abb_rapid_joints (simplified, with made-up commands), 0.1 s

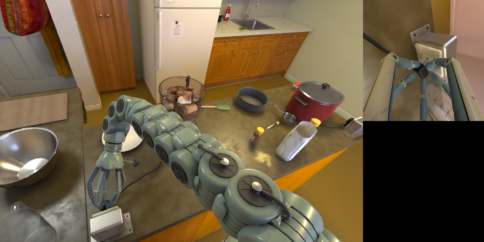R joints 42 32 2 3 32 35 -89, 503 -201 68, 4 68 -73, 73 48 49, 32, tips 0 -23 191, 17 -6 191, 11 15 191, -14 20 192, -20 -6 191. Torso joints 310. Camera 271 28 755, -2 -71 -70, -99 -7 10
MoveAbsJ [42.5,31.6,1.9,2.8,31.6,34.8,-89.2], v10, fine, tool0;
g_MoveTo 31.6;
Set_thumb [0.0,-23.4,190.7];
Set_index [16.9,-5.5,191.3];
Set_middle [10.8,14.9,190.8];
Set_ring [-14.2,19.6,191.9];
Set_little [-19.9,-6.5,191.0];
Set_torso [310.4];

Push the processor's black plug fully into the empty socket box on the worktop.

MoveAbsJ [42.5,31.2,1.1,3.3,29.9,34.1,-91.0], v40, fine, tool0;
g_MoveTo 16.7;
Set_thumb [0.0,1.6,180.6];
Set_index [-16.5,5.5,173.9];
Set_middle [-9.8,-13.7,174.3];
Set_ring [7.7,-11.3,174.9];
Set_little [16.0,5.5,174.3];
